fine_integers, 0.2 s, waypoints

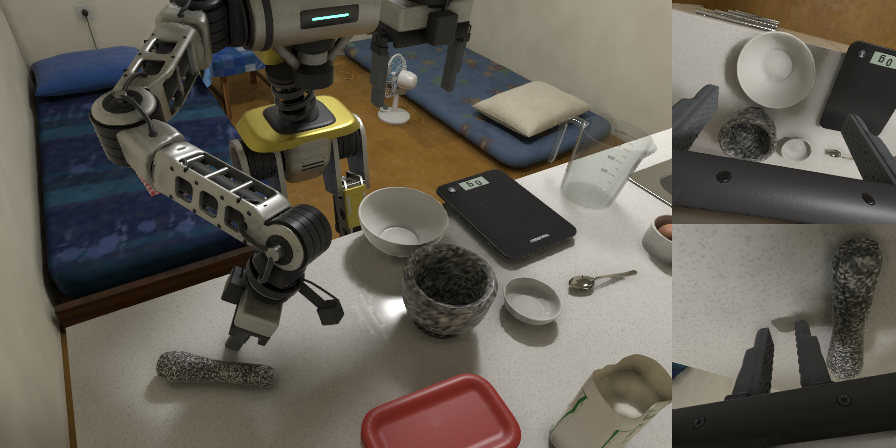R 511 -335 25, -22 -36 -91, 86 -52 0, 21. L 404 -12 275, 0 0 -100, 0 100 0, 110. Camera 897 -400 566, -65 36 -67, 45 89 3
51078,-33506,2517,25063,14179,-5479,2062,40353,-1223,27459,9,-31415,1,11000

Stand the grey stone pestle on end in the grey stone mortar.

51786,-33148,4658,25038,14166,-5543,4484,40340,-1210,27464,9,-31416,3,11000
